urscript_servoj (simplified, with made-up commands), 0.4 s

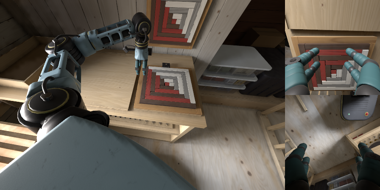R joints 116 99 -97 135 101 -105 -52, 310 -350 210, 0 0 -100, 0 100 0, 112, tips 19 -66 131, 19 66 131, -19 66 131, -19 -66 131. L joints 78 66 -69 103 -93 100 66, 471 331 163, 1 0 -100, 86 51 1, 59, tips 18 38 131, 19 -37 131, -19 -38 131, -19 38 131. Torso joints 604. Base. Head 38 55. Camera 112 47 553, 45 35 -82, 61 -79 0
right: servoj([2.0209, 1.7228, -1.6917, 2.3623, 1.7591, -1.8396, -0.9015])
right: rq_move(0)
right: set_thumb([0.019, -0.066, 0.131])
right: set_index([0.019, 0.066, 0.131])
right: set_middle([-0.019, 0.066, 0.131])
right: set_ring([-0.019, -0.066, 0.131])
left: servoj([1.3537, 1.1596, -1.2084, 1.7892, -1.6289, 1.7386, 1.1464])
left: rq_move(120)
left: set_thumb([0.018, 0.038, 0.131])
left: set_index([0.019, -0.037, 0.131])
left: set_middle([-0.019, -0.038, 0.131])
left: set_ring([-0.019, 0.038, 0.131])
set_torso([0.604])
set_base([0.000, 0.000, 0.0000])
set_head([0.6621, 0.9609])

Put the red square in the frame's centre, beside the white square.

right: servoj([2.0200, 1.7215, -1.6926, 2.3605, 1.7572, -1.8391, -0.9026])
left: servoj([1.3012, 1.4507, -1.1801, 1.8907, -1.5655, 1.6981, 0.9725])
left: rq_move(119)
left: set_index([0.019, -0.038, 0.131])
set_base([0.000, 0.000, 0.0005])
set_head([0.6602, 0.9601])
